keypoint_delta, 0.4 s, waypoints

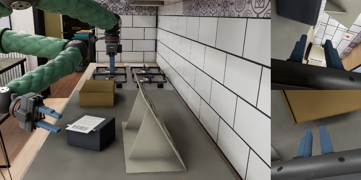R -104 244 1173, 0 100 0, -5 0 100, 16. L -234 318 724, 91 21 -36, 19 -98 -8, 36. Base. Camera 414, 0 28 96, 100 -1 0

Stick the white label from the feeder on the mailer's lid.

R500500500 L543512490498500498498500499 B500500500
